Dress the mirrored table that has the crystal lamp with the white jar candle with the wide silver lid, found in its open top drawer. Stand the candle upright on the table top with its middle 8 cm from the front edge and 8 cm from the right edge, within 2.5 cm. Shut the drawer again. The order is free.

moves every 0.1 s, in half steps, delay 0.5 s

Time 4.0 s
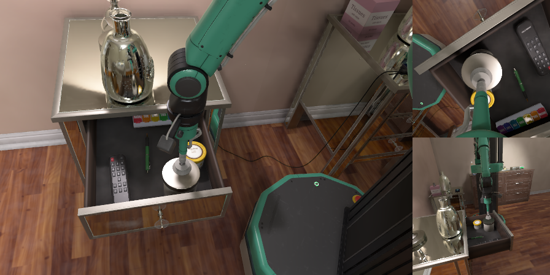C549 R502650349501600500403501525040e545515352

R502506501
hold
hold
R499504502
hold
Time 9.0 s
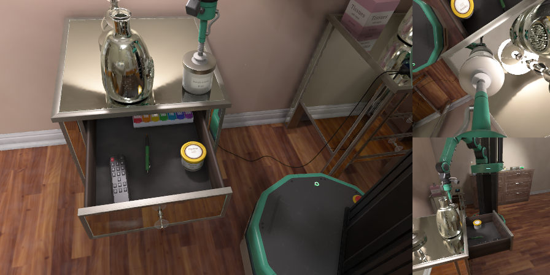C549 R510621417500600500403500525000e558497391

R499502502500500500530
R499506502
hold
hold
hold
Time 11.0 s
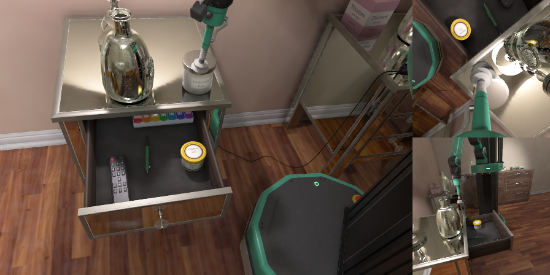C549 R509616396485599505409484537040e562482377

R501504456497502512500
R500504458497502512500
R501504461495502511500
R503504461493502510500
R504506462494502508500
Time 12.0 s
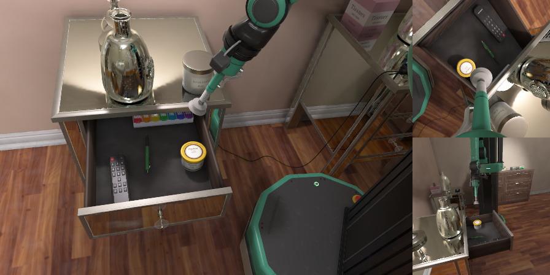C549 R508620369463593504417465544040e573487362

R501514403487534505500
R502518410487534505500
R503526418487534505500
R503532422487534505500
R503544433488534503500
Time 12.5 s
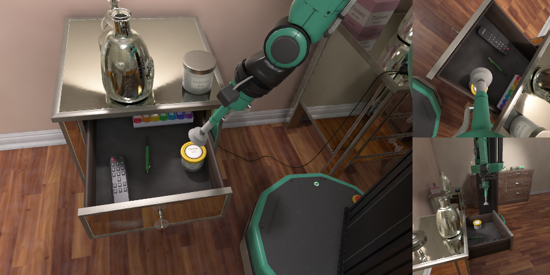C549 R509624346455589503430463561040e573490349

R499556445488532503500
R501570461487532505500
R500576476488534507500
R501582489489532506500
R500582500489528506500
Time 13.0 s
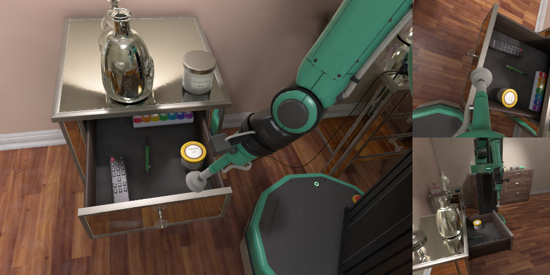C549 R509634323454588509457469585040e568498332

R500568504489522506500
R500548504491514505500
R499526502496506503500
R501508503499502502500
R500498500
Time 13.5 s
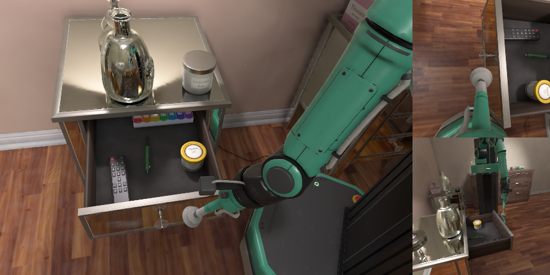C549 R509653319453587513482476595040e566518324

hold
hold
R499498511500502500500
R496498522500506500500
R494498532500508500500
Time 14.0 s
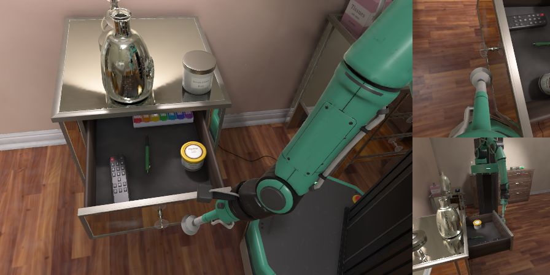C549 R508660319452587514489479597040e566526324

R494500537500508500500
R491500547500512500500
R488498563500516500500
R483500583500518500500
R480500594500520500500
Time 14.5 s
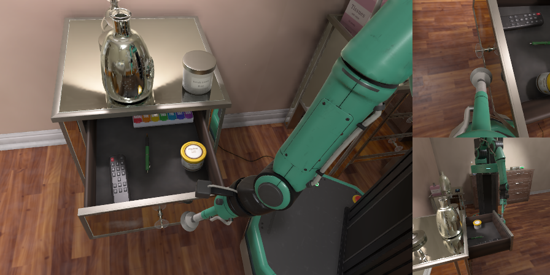C549 R507659323452587515493479597040e565525326

R478500603500520500500
R479500605502518501500
R479500605501516503500
R482500604501514503500
R481500606501514503500
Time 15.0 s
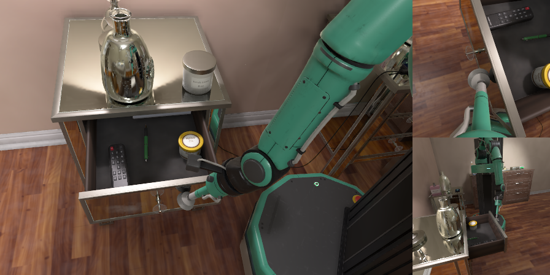C549 R503659342455587522508479598040e561525335

R481502606504514502500
R481502602504514502500
R484500596501514503500
R487498584501512503500
R489500570502508501500
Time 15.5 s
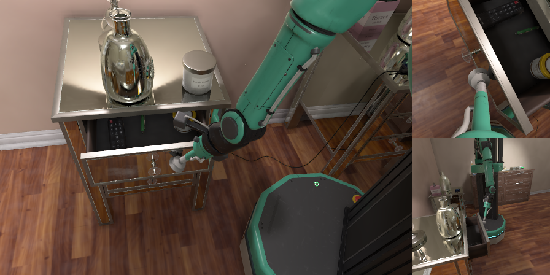C549 R498659365457586527519479596040e558527350

R493500548502506501500
R498498532
R500500520500502500500
R501500516500502500500
R502500514
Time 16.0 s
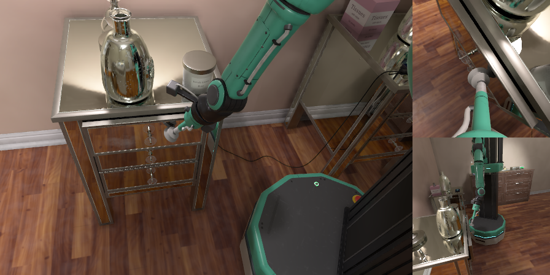C549 R493660388459585533529478593040e556529362

R502498514
R503500512500502500500
R501498516
hold
hold
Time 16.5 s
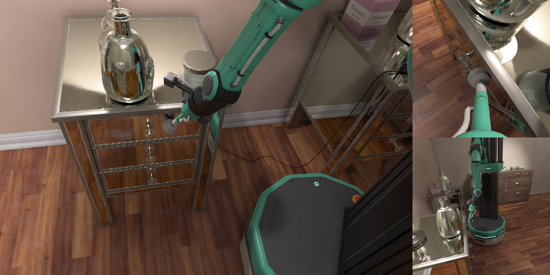C549 R492659392459585534531478593040e555530364

hold
R507496499
R514494480
R518486451
R518474429
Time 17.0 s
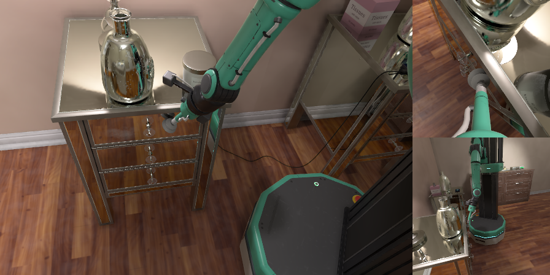C549 R492660392460585533531478593040e555530365

R518458424
R519450432
R512452450
R511466472
R505480489
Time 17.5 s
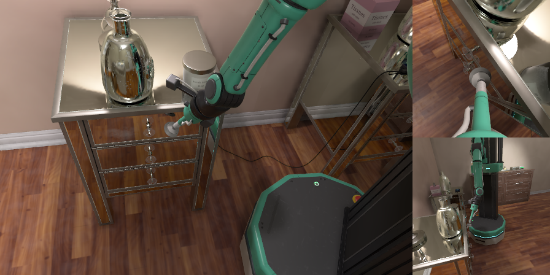C549 R494657384460585534532478592040e556526359

R504492497
hold
hold
hold
hold
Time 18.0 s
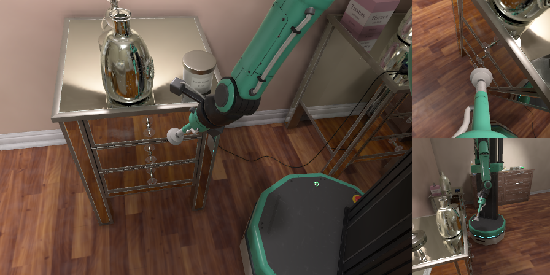C549 R497647372460585534532478592040e557516351

R504498502
R504496502
hold
hold
hold
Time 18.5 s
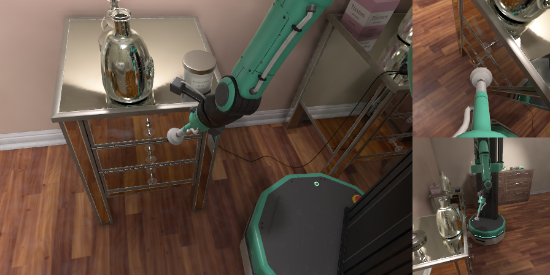C549 R497647372460585534532478592040e557516351

hold
hold
hold
hold
hold
